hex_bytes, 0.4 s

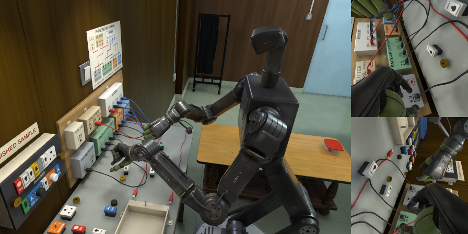R -109 648 1005, -71 65 26, -35 -1 -94, 18, tips 15 23 124, 16 70 125, 6 43 74, -10 40 66, -22 39 59. L -224 665 819, -74 66 -12, 15 -1 -99, 15, tips 15 -26 124, 15 -68 125, 6 -44 74, -10 -40 65, -21 -39 59. Base. Camera 794, 2 46 89, 100 -5 0

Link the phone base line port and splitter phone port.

87C434780A98852A37CF680080080080080080080080080080080080080080080090985D74659880A5DBE1C8017F48018008008008008008008017F2801800800800800800800
